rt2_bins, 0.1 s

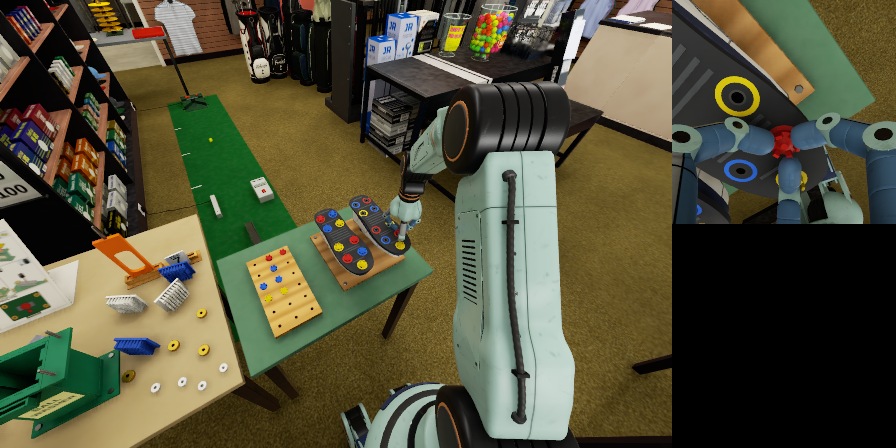R 462 -184 133, -7 3 -100, -88 -47 5, 18, tips 0 -17 131, 17 5 133, -12 12 132. Base. Camera 45 184 773, 62 -22 -76, -34 -94 0

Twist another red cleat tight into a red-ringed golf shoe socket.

0 128 128 128 128 128 127 249 128 128 128 128 129 127 128 128 128 128 128 128
